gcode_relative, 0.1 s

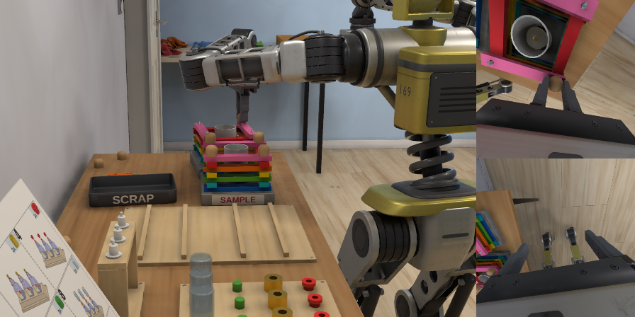R 402 -31 243, 0 0 -100, 0 -100 0, 110. L 475 282 125, 0 0 -100, 100 6 0, 26. Base. Camera -1221 733 509, 93 -24 -28, -25 -97 1

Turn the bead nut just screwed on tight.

T2 G91 G1 X0.0 Y0.0 Z0.0 A0.0 B0.0 C-11.5 S0.0
